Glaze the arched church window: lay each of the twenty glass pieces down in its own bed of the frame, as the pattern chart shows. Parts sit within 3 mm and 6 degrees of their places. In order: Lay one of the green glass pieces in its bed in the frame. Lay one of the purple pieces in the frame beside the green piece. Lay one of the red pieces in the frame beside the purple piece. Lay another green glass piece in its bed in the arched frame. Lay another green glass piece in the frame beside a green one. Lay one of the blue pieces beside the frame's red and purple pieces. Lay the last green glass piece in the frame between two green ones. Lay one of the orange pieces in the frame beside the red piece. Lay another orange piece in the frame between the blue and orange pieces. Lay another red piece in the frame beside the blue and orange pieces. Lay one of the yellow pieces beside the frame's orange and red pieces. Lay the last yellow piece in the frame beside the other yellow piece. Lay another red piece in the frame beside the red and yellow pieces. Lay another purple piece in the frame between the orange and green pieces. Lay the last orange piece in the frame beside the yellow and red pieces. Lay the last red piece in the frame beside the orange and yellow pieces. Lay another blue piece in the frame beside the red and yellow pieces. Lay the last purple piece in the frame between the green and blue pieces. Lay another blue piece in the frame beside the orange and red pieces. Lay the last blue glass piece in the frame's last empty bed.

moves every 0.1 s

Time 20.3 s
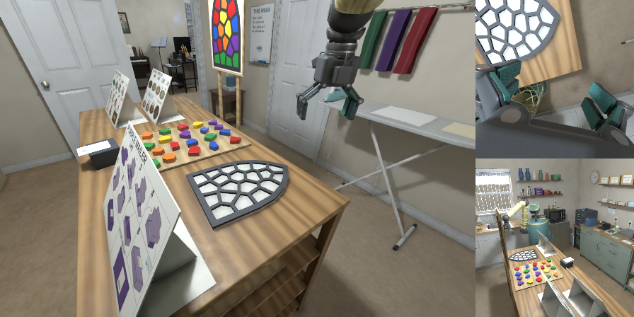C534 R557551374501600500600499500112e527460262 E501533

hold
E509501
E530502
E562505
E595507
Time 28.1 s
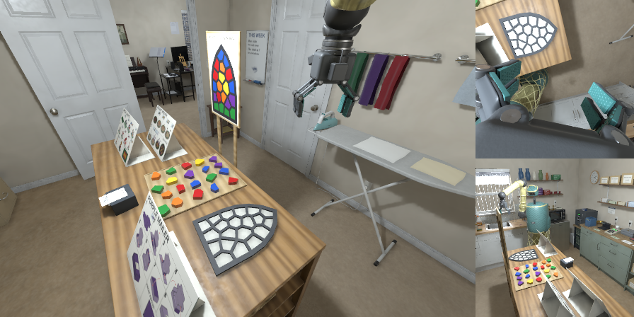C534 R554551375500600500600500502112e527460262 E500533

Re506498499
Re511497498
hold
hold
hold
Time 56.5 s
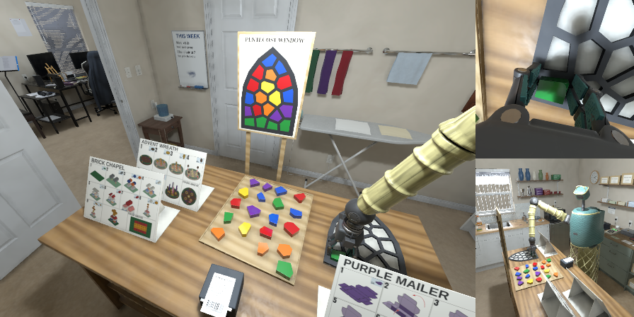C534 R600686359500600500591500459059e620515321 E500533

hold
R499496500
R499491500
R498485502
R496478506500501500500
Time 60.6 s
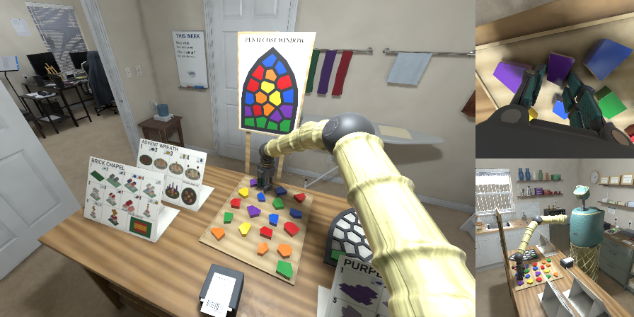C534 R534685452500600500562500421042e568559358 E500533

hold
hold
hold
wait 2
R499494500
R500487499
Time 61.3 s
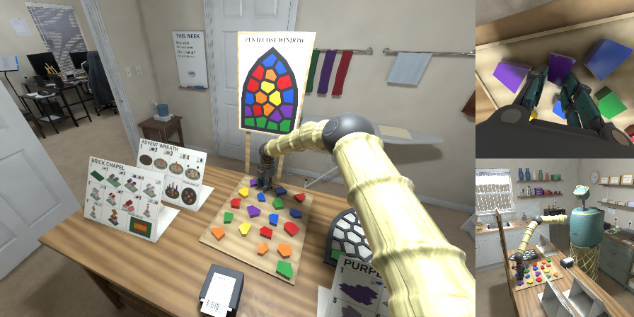C534 R534685452500600500562500421033e568558358 E500533

R501479498
R503473496500497500500e508481495
R512472486500486500500e522474491
R522477475499473500500e534471487
R526483471499467500500e539475485
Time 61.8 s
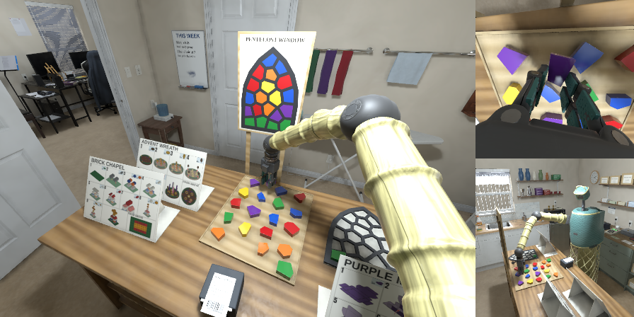C534 R540672446500600501577500436033e578545353 E500533

R525490471499465500500e539483485
R523494473499464500500e537488486
R521495476500464500500e536491486
R521497476500464500500e535494486
R521498477499464500500e534498486
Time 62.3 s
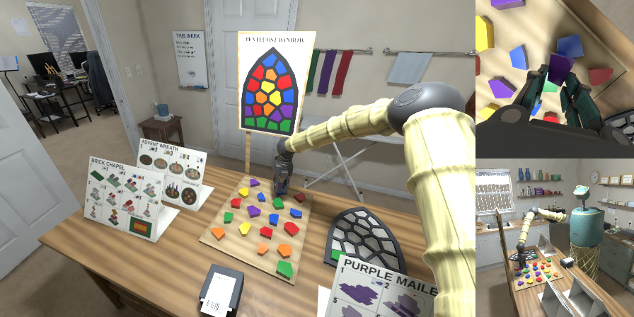C534 R553668432500600501600500499033e598538345 E500533

R519498478499465500500e533500486
R518500479500465500500e532501486
R518500479500464500500e530501486
R518499479500465500500e530502485
R518499480500465500500e530503484
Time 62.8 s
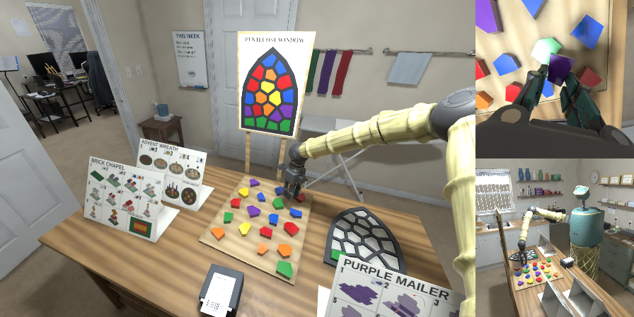C534 R564668420500600500578500563033e615538337 E500533

R518500480500465500500e529505484
R517500480500465500500e528505484
R517499480500464499500e527504483
R517499480500464499500e526505483
R517500479500465500500e526506482
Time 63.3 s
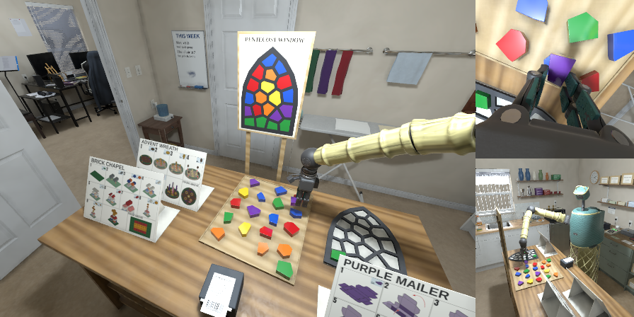C534 R574668409500600500520500598033e631541328 E500533

R518499479499465500500e526506481
R519499479499465500500e526506480
R519500478500465500500e526506478
R519500477500465500500e526507477
R521500476500464500500e526507475
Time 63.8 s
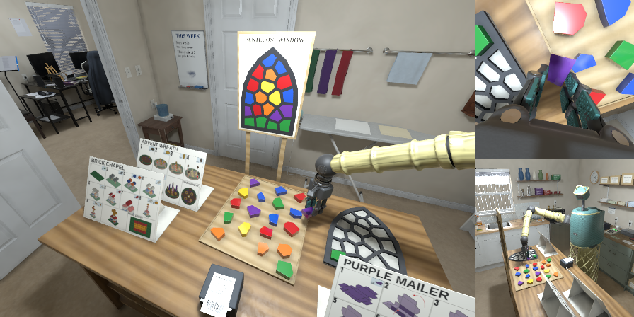C534 R585668398500600500454500589033e646544316 E500533

R522501475500464500500e526506473
R523503473500465500500e526509472
R525503472499465500500e527510469
R528506469499469500500e527512467
R528509468500475500500e526513466
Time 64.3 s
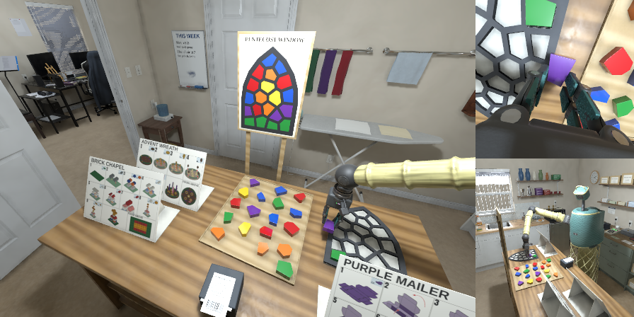C534 R599670383500600500410500543033e661549300 E500533

R521513475500485500500e519512475
R513517484e509510489
R505516493e502507499
R500513498e499505504
R499508500500500499500
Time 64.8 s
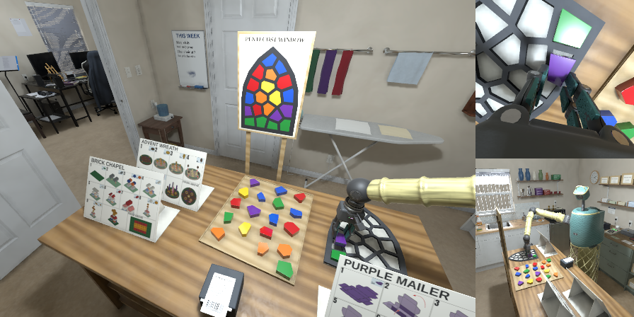C534 R606678375500600500405500530033e666554293 E500533

R500504500
R500502500
hold
hold
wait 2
R497502498
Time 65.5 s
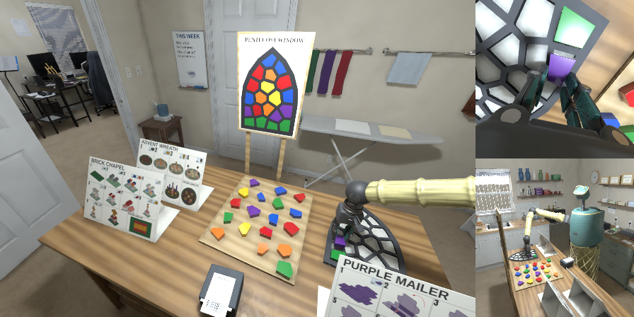C534 R606680375500600500405500530033e666554294 E500533

R495506497
R496506498
R498505500
R499504500
R499504500
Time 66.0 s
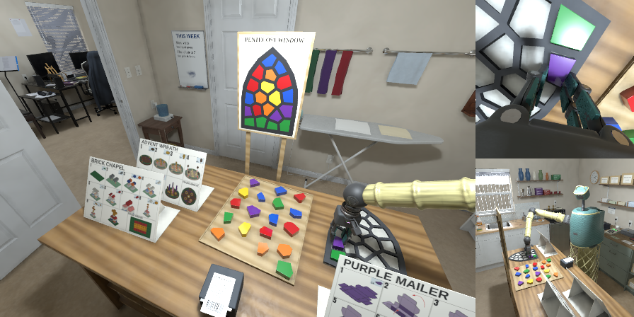C534 R605683374500600500405500530033e665555296 E500533

R499505500
R499505500
hold
hold
R500501499500500501510
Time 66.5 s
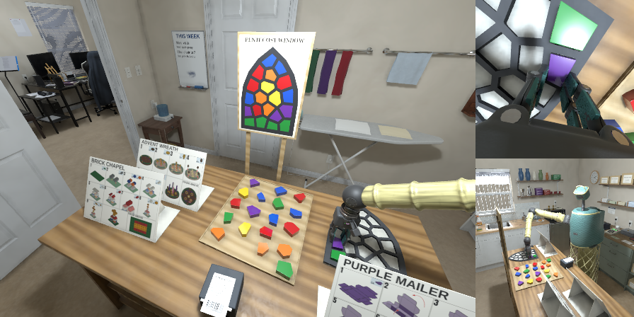C534 R605685375500600500405500530033e664555298 E500533

R500501499500500501507
hold
hold
R499497500
R499492500
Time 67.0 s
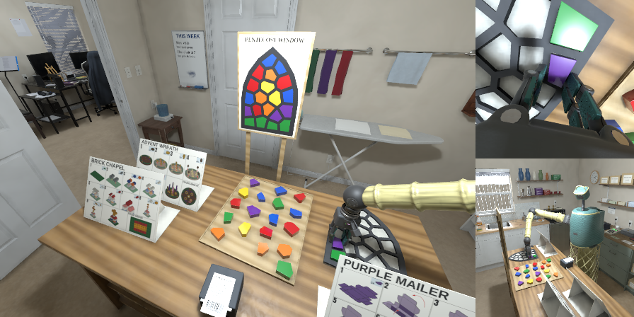C534 R605685374500600500405500530040e664556297 E500533

R496485500e502496495
R491478501e500492496
R478476504500500499524e493488506
R462480506e484487520
R448485508e475484531
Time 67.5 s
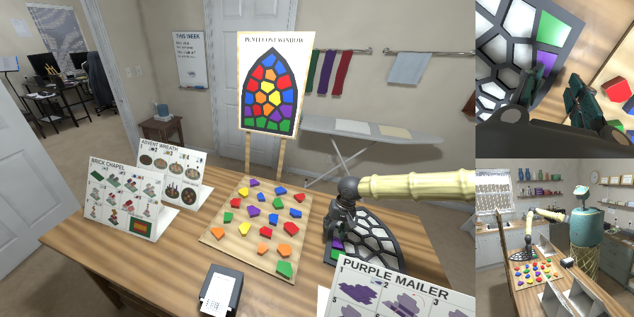C534 R595675376500600500405500530057e661551300 E500533

R441490509e468485538
R437493510500501500500e464488541
R437496510e461491541
R437499510e459493540
R437502509500500501500e457496539
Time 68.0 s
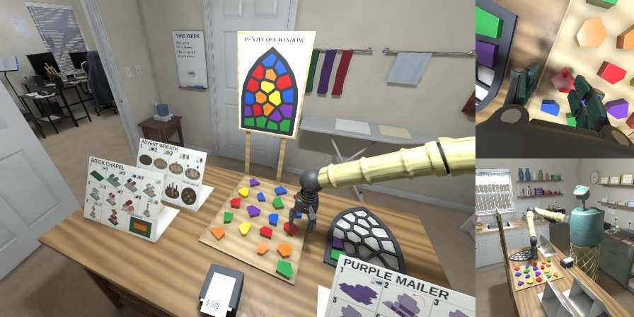C534 R561672381501600500405501531064e640544322 E500533

R439504509e457499536
R445506509e459502532
R454508507e463505527
R464509506e472506520
R477511504
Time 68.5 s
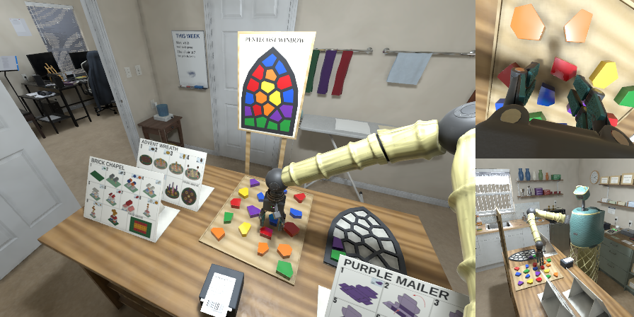C534 R533675385501600500405501531064e619545338 E500533

R489512502
R496510501
R499507499
R500503499
R500501500
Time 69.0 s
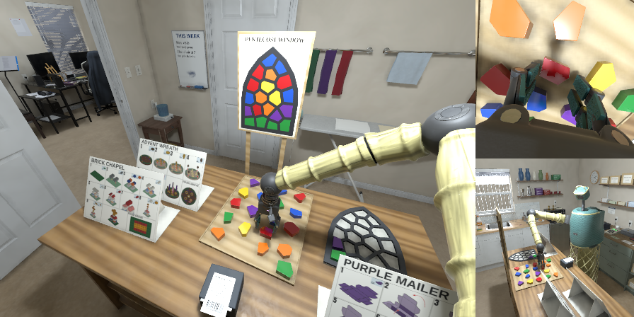C534 R530680385500600500405500531064e615548341 E500533

hold
hold
R500503499
R500507498500501500500
R499510499
R499511500
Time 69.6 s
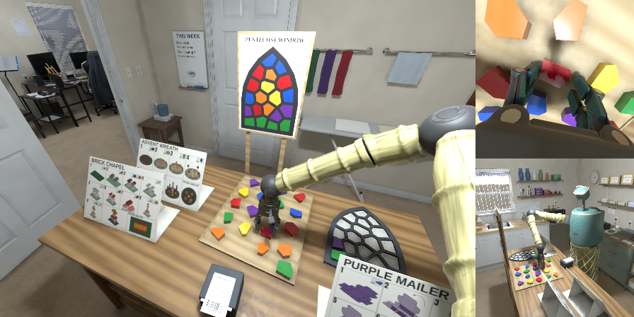C534 R530683385500600500405500532064e614549342 E500533

R500508500e500507502
R500505499
hold
hold
hold
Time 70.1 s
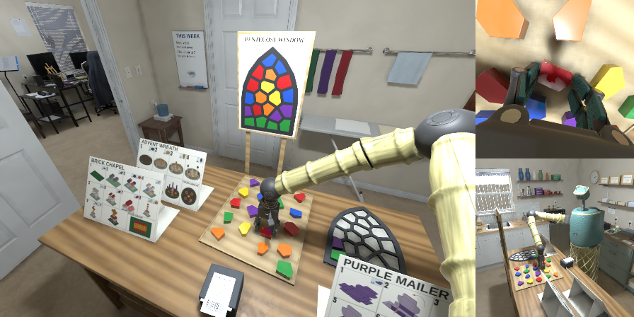C534 R530686385500600500405500532065e614551343 E500533

R500500500500500500479
hold
hold
hold
hold
hold
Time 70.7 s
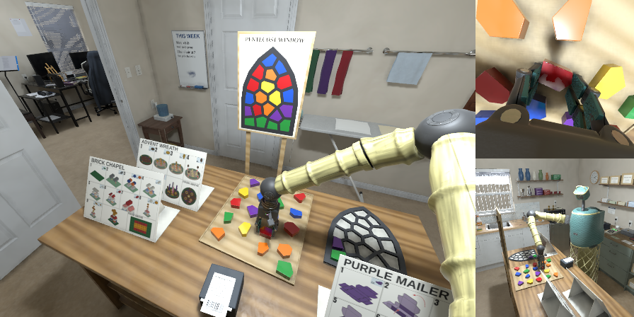C534 R530686385500600500405500532055e614551343 E500533

R500494500
R500488500
R500479499
R504474498500501500500e510487490
R519474496500506500500e521486483
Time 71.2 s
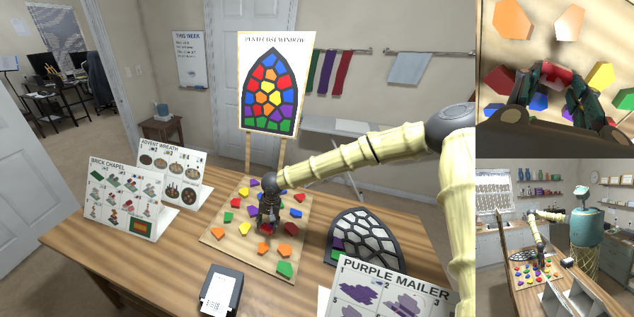C534 R531677385500600500405500532055e617546340 E500533

R536479491500512500500e532487475
R549484489500519500500e540489469
R554489487499524500500e541493466
R556494487499528500500e541495464
R557497487499531499500e540499463
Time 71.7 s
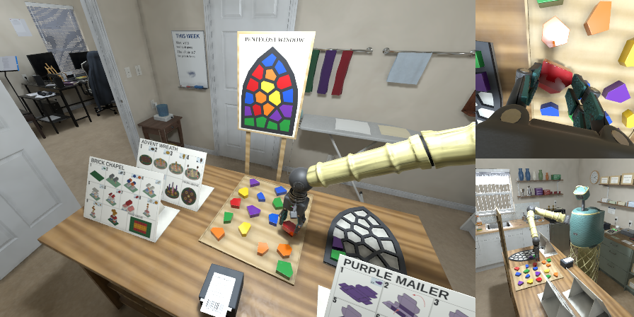C534 R557670379499600500424499565055e638541322 E500533

R558498487499533499500
R558500486500533500500
R558500486500532499500e535505459
R558501487499531499500e534509458
R557503488499528499500e532511458
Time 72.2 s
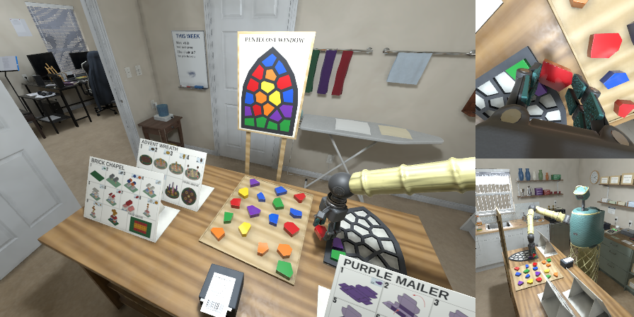C534 R590670372499600500476500597055e659543300 E500533

R555504488500525499500
R552507489500519499500
R545510490500513499500e520515469
R531513493
R520516496500502499500
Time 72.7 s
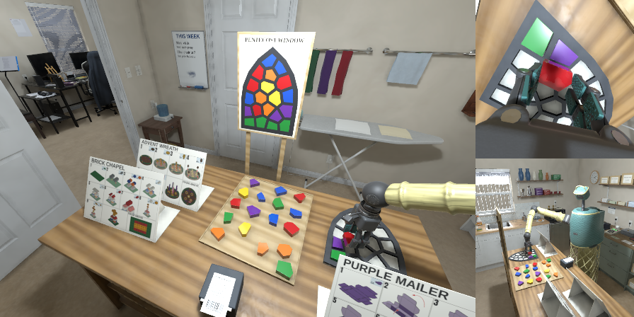C534 R615675366500600500507500600055e671551281 E500533

R509516499
R501513500
R499508499
R499504500500500500500
R500502500
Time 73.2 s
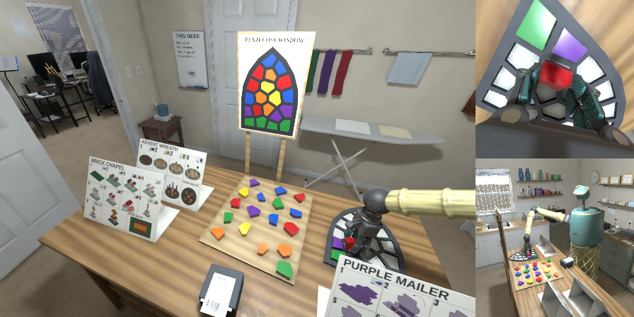C534 R618681366500600500508500600055e671553283 E500533

hold
hold
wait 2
R499501501
R499503501
R500504501
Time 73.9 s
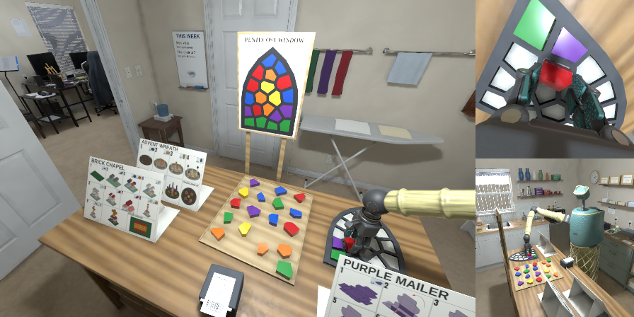C534 R618682366500600500507500600055e670553284 E500533

R500503500
R499503499
R499504499e501504500
R499505500
R499505500
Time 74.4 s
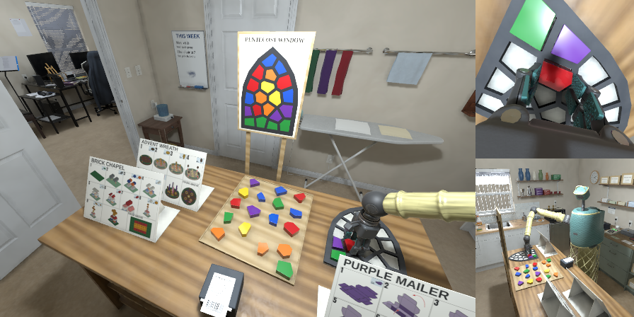C534 R618685366500600500508500600055e670554285 E500533

hold
R499501500
hold
hold
R499501500500500500510
R499501500500500500506
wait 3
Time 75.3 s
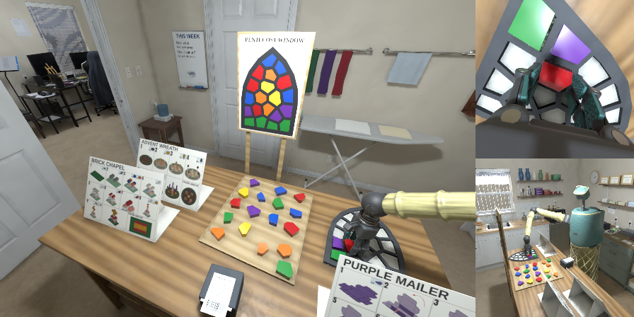C534 R618686367500600500507500600061e670554286 E500533

hold
R500497499
R499491499
R496485500
R492479502
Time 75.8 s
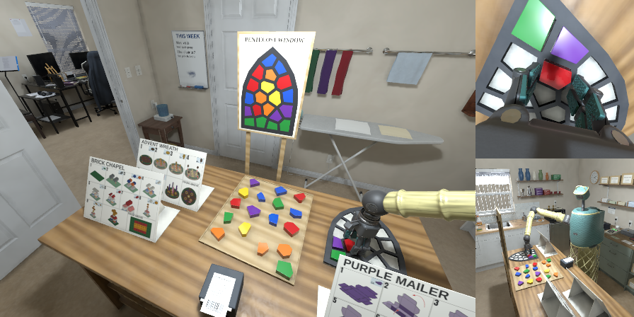C534 R617682366500600500507500600061e670553285 E500533

R482477506500502500512e496490503
R467480509500504500500e488487517
R454485513500505500500e478483532
R446490516499507500500e471482542
R442494516499509500500e466484546
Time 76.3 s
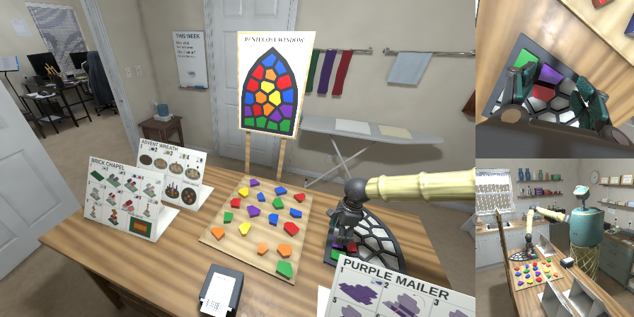C534 R598673372500600500516500599073e661545297 E500533

R441497516500509500500e463488546
R442499516500509501500e462490543
R442499517500510501500e460492542
R441499517501511500500e458493540
R440499517501511500500e456495538
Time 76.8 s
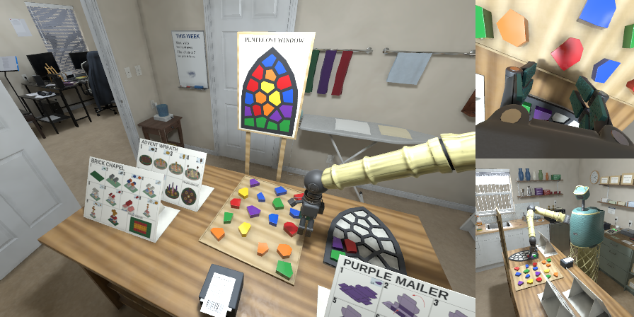C534 R565673381501600500534500594073e639539321 E500533

R441499517500511501500e454497536
R442499517500511501500e454498533
R442500517501511501500e455500530
R441500517501511500500e452502529
R442500517500511500500e453503526
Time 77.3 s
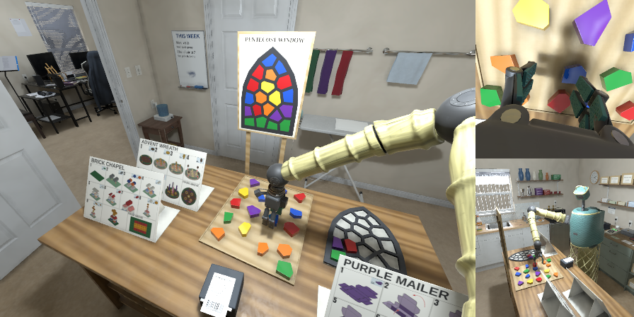C534 R533673390501600500553500585073e612539339 E500533

R442499517500510501500e453503523
R442500517501509501500e451504521
R442501517501508500500e450507520
R444503516501507500500e453511518
R450505515501506501500e458511514
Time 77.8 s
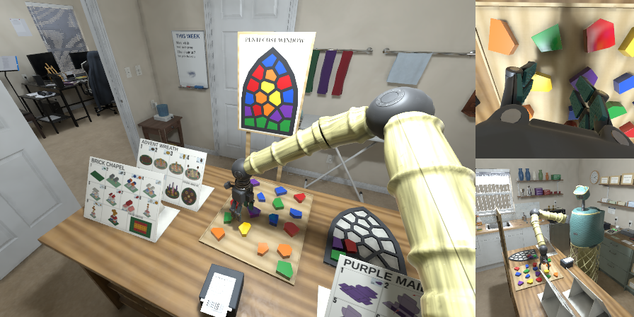C534 R501673398501600500567500575073e585543351 E500533

R460509512500504501500e464512511
R469510510e472514509
R479511507501500500500e481511506
R490512503e490510504
R497510501
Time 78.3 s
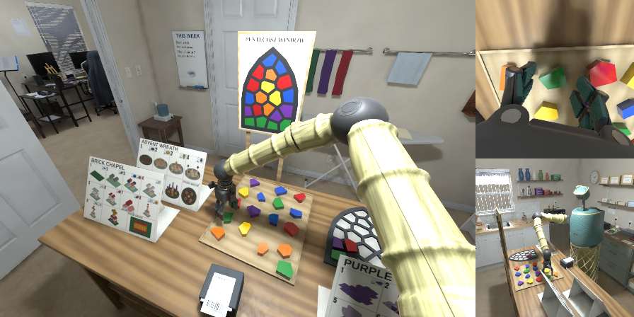C534 R485679403500600500569500572073e570549355 E500533

R500507500
R501503500
R500502500
hold
hold
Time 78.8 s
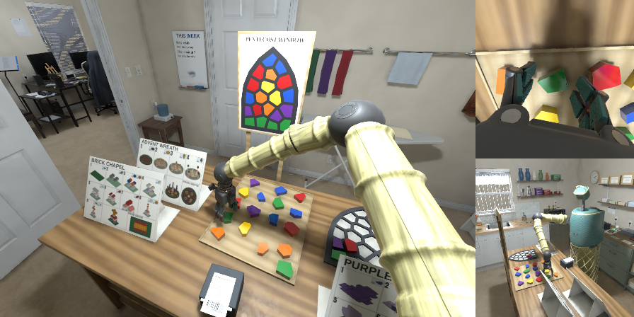C534 R485681403500600500569500572073e570550356 E500533

hold
hold
R500502500
R501506501500499500500
R501509501
R500509500
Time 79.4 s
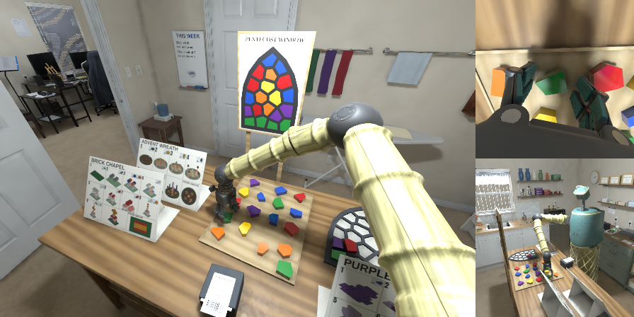C534 R485684403500600500568500573073e569552356 E500533

R499507499
R499504499
R500502500
hold
R500500500500500500479
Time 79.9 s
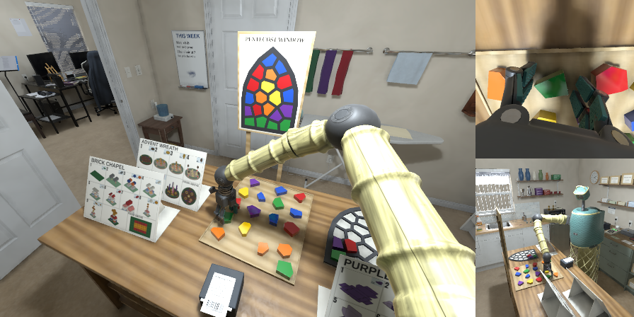C534 R485686403500600500569500573073e569553357 E500533

hold
hold
hold
hold
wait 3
R500495499
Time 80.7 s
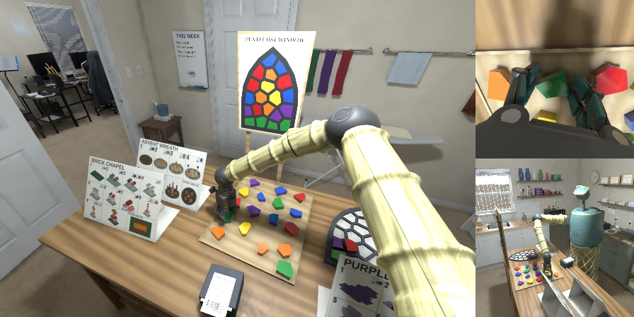C534 R485686403500600500569500573064e569553357 E500533

R500488499
R501479499e508488496
R506472497e513483494
R521473490500497500500e525478490
R537479482500493500500e538479487
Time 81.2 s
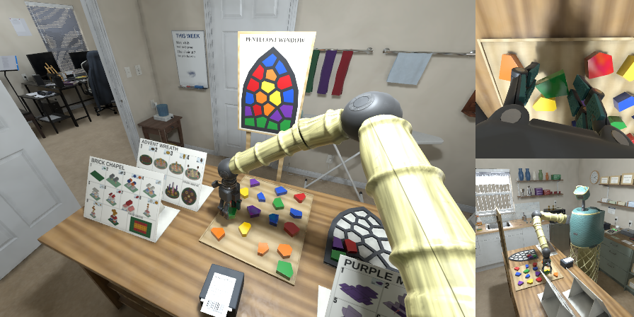C534 R492674400500600501566499575064e575545354 E500533

R549485477499491500500e548483484
R554490474499489500500e551485481
R556495472499487500500e552489479
R557497473499486500500e552491477
R557499473499486499500e552494475
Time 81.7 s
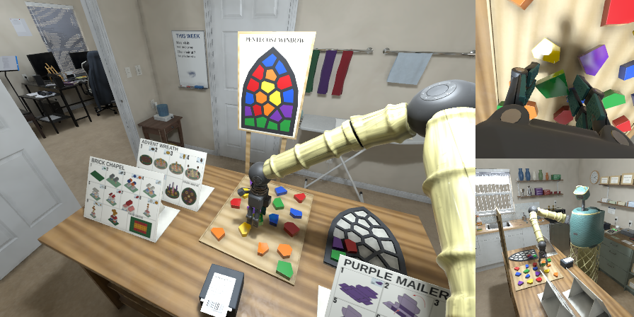C534 R522670386499600500547500588064e603537343 E500533

R558500472499485499500e552497472
R558500472500484499500e552498469
R557500472500483500500e552499466
R557500472499483500500e550501463
R557501472499483499500e550504460
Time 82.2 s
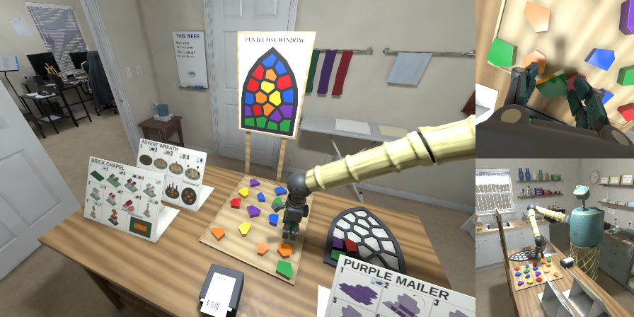C534 R554670372499600500518500598064e632536325 E500533

R557500473499483499500e548505457
R557500473499484499500e548507453
R557500472500484499500e546509449
R557500473500484499500e545512445
R557500473500485499500e543516441
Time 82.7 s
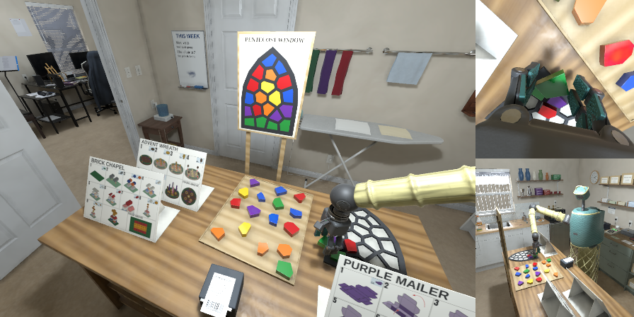C534 R586670357499600501487499599064e659541297 E500533

R557501473499486499500e540520438
R555502474499488499500e536525437
R552504475500490499500e532531437
R543505479500492499500e525531445
R534506484499494499500e517531458
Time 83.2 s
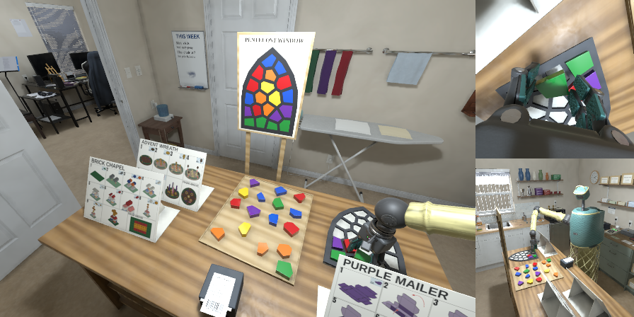C534 R613672345499600501468499595064e679557263 E500533

R529507487499496498500
R525510489500497498500
R521515490e506526477
R514517493e502508492
R505515497e500500502
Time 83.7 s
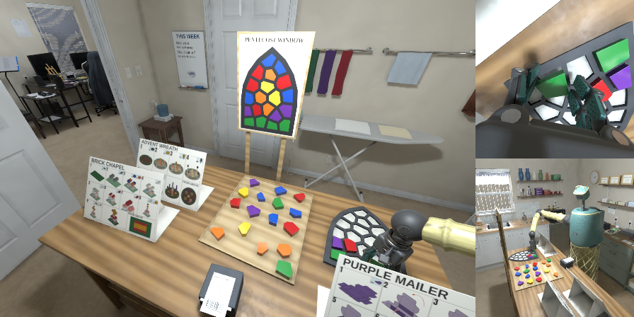C534 R624679339500600500465500594064e684571248 E500533

R500511500e499498506
R498507500e499500505
R499502500500500500500e500501501
Re500500500
hold
